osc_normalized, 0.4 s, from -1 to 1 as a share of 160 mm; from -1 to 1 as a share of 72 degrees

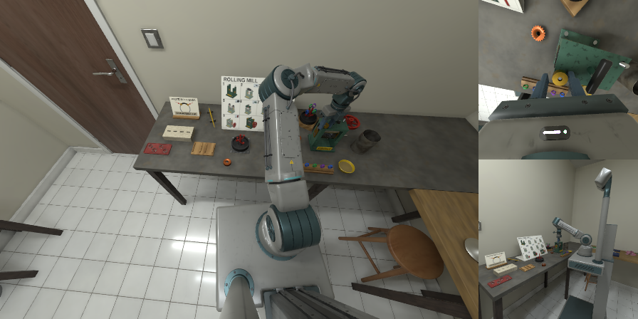R 522 -329 978, 0 0 -100, 18 -98 0, 39. Base. Camera -9 145 1565, 53 -4 -85, -8 -100 0

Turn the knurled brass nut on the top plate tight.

[-0.001, -0.003, 0.000, 0.001, -0.001, 0.674, 0.29, 0.000, 0.000, 0.000]
